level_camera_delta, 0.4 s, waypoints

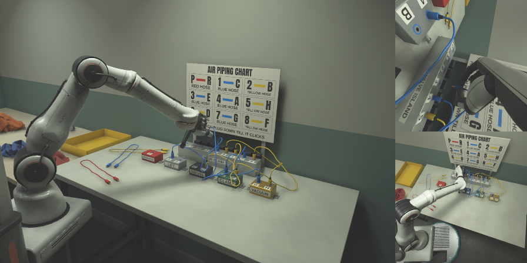R 69 450 1384, 75 48 46, -52 0 85, 0, tips 26 52 155, 29 79 157, 10 64 89, -14 61 79, -31 60 72. Base. Camera 596, 0 30 95, 100 -1 0

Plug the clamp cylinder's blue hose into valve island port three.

R505520504500500499500t502512493i499489493m500500499r500500500l501500500 B500500500
